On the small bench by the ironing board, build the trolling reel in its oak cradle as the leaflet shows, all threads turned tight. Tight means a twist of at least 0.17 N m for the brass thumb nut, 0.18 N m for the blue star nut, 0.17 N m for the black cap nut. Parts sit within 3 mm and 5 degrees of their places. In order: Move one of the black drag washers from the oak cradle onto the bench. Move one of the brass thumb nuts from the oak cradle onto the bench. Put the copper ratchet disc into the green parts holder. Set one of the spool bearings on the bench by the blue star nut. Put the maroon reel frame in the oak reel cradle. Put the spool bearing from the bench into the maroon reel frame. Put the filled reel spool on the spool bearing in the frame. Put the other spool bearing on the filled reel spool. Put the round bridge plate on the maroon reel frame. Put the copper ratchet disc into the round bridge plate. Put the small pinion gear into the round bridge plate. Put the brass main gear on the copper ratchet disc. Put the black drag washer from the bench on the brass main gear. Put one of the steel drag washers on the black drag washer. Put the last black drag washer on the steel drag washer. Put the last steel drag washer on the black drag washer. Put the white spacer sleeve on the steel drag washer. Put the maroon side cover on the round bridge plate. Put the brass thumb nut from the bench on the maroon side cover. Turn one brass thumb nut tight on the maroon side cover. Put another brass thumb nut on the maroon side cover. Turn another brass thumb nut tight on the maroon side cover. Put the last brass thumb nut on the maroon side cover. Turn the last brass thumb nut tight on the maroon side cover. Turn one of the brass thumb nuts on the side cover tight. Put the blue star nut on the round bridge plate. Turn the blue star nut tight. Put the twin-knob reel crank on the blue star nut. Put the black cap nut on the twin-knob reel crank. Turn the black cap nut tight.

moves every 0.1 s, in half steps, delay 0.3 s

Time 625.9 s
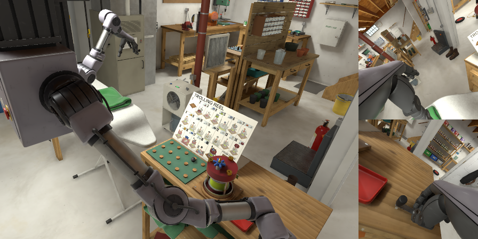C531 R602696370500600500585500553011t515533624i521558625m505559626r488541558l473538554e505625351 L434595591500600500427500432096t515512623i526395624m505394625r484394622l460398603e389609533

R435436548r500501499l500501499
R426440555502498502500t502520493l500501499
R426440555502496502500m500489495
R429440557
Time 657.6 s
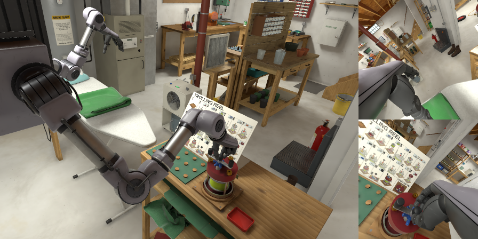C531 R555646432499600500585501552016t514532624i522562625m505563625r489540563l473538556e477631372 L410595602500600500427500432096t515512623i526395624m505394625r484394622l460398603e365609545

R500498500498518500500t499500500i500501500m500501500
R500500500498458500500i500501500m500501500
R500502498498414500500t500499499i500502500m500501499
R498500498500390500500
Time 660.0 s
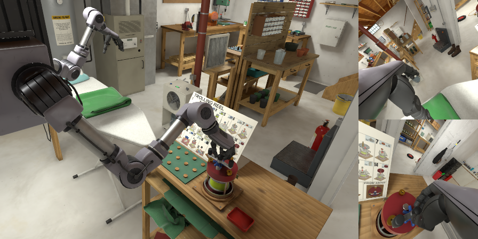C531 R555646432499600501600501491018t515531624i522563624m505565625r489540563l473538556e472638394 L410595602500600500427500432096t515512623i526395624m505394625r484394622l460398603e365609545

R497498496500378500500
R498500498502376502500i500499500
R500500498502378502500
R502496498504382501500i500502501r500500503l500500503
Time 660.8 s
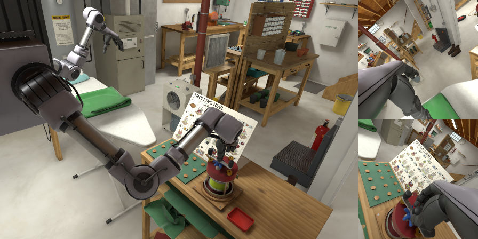C531 R555646432500600499519501598020t516530624i522564625m505565625r489540564l473538558e484623369 L410595602500600500427500432096t515512623i526395624m505394625r484394622l460398603e365609545

R500500502498586500500t501514496i500496499r500500497
R501500504500610500500t501512496m500494498r500500497l500500498
R501500504500620500500t501511497i500497499l500500498
R503500504500622498500t500509497i500498499m500495498r500500497l500500498
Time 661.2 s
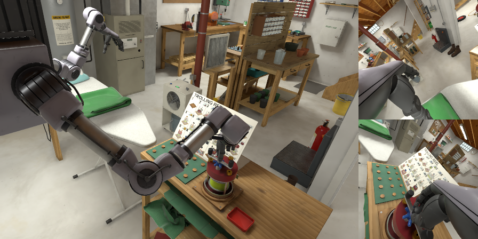C531 R555646431500600499518501598015t516533624i522561624m505563624r489540563l473538556e487621371 L410595602500600500427500432096t515512623i526395624m505394625r484394622l460398603e365609545

R502500502500622498500t500508498m500496499r500501497l500501498
R502498502500620500500t500506498i500499500m500497499r500500498
R502498500498604500500t500502500m500499500r500500501l500500501
R502500500496582501500t501500500i500500501m500500499
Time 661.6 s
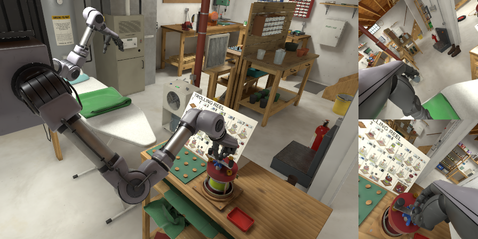C531 R555646432500600500586500552015t516532624i522561624m505563625r489540559l473538554e477631372 L410595602500600500427500432096t515512623i526395624m505394625r484394622l460398603e365609545

R500500500496548501500t501500500i500501500m500501500r500500502
Rt500500499
Rt500499499i500501499m500501500
Rt500499500
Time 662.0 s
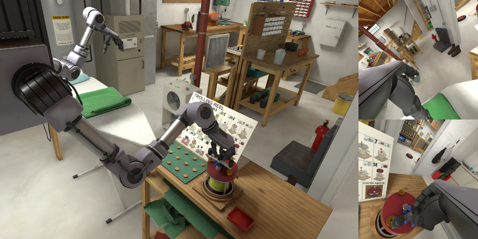C531 R555646432500600501599500487018t516531624i522563625m505564625r489541559l473538554e472638395 L410595602500600500427500432096t515512623i526395624m505394625r484394622l460398603e365610545

hold
hold
R500500500500472500500
R500500500500440500500
R499500496500410500500
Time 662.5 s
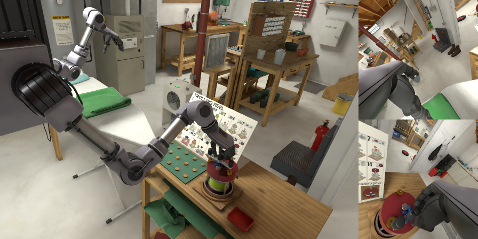C531 R555646432500600500599500484021t516529624i522564624m505566625r489541560l473538554e471638398 L410595602500600500427500432096t515512623i526395624m505394625r484394622l460398603e365609545

R498500498502390500500t500499500r500500502l500500501
R498500498502378502500
R498498498502378502500
R500498498502378502500t499499500i500501501r500499502l500500502
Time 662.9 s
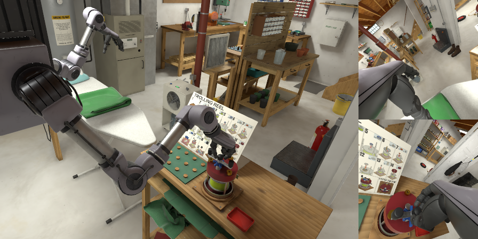C531 R555646432500600499595500531021t516529624i522564624m505566625r489541560l473538554e473637386 L410595603500600500427500432096t515512623i526395624m505394625r484394622l460398603e365609545

R499498496504382501500t499501500r500499504l500500504
R500496498504400501500t499500501
R500496500504424499500t500506499i500498500m500498500r500500502l500500502
R500498502502480500500t500501500i500499500m500500501l500500501
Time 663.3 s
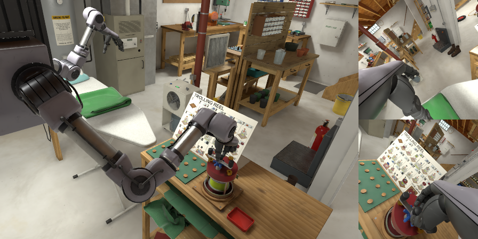C531 R555646432500600498537502593022t515528624i522565625m505566625r489540563l473538556e482625368 L410595602500600500427500432096t515512623i526395624m505394625r484394622l460398603e365609545

R500500502500540502500t500502500
R498502500498586502500t501510498i500497499m500497499r500501499l500500499
R498502502500610500500t501516495i499493498m500494497r500500497l500500497
R499500504502618498500r500500497
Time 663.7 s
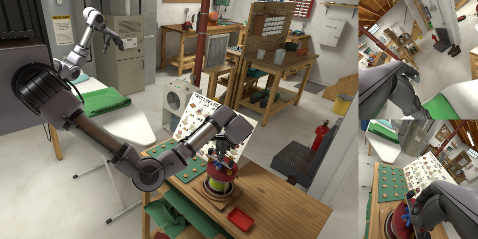C531 R555646432500600500504500600020t515529624i522564625m505565625r489540566l473538559e488620374 L410595602500600500427500432096t515512623i526395624m505394625r484394622l460398603e365609545

R501500504502622498500t501506498i500497499m500497499r500500497
R503498504500624498500r500500497l500500498
R502498502500620498500m500498500r500500498
R502498502498602500500t500503500i500499500m500499500r500500501l500500499
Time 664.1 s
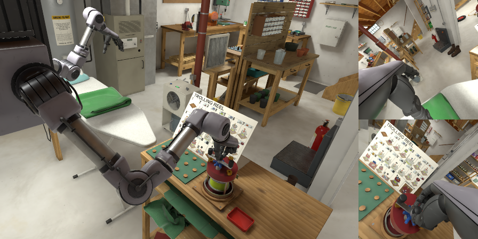C531 R555646432499600500573501569015t514533624i522562625m505564624r489540563l473538557e480628368 L410595602500600500427500432096t515512623i526395624m505394625r484394622l460398603e365609545

R500498502498574500500t500501500i500501500m500500499l500500501
R500498502496518501500t499500500m500501499
R500500500498460498500t500500499i500501500
R499500496498414498500t500499500i500501500m500501500
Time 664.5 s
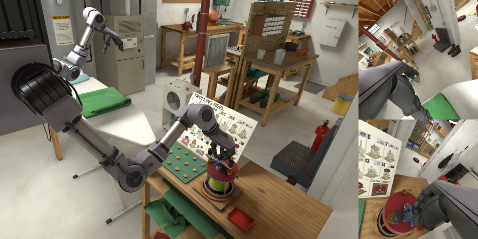C531 R555646432499600501600501498017t514531624i522563625m505564625r489540561l473538555e472638390 L410595602500600500427500432096t515512623i526395624m505394625r484394622l460398603e365610545

R497500496500388500500
R498500498500380502500
R498498498502378502500t500500499m500499500
R500498498502378502500
